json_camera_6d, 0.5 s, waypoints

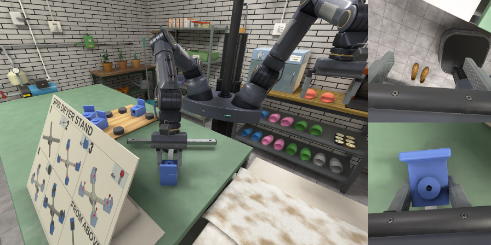R -49 152 545, -2 99 11, -100 -2 -2, 52. L 470 -85 554, -2 87 48, -92 -21 34, 110. Base. Camera 1250, 2 -88 -48
{"right": {"position": [-0.049, 0.152, 0.545], "rotation": [0.013, 0.109, -0.994, -1.000, -0.016, -0.015], "gripper": 0.052}, "left": {"position": [0.470, -0.085, 0.554], "rotation": [-0.394, 0.438, -0.808, -0.919, -0.207, 0.336], "gripper": 0.110}, "base": [0.000, 0.000, 0.000]}

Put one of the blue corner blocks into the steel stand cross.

{"right": {"position": [-0.049, 0.152, 0.547], "rotation": [0.013, 0.114, -0.993, -1.000, -0.015, -0.015], "gripper": 0.067}, "left": {"position": [0.470, -0.086, 0.554], "rotation": [-0.394, 0.437, -0.808, -0.919, -0.206, 0.337], "gripper": 0.110}, "base": [0.000, 0.000, 0.000]}
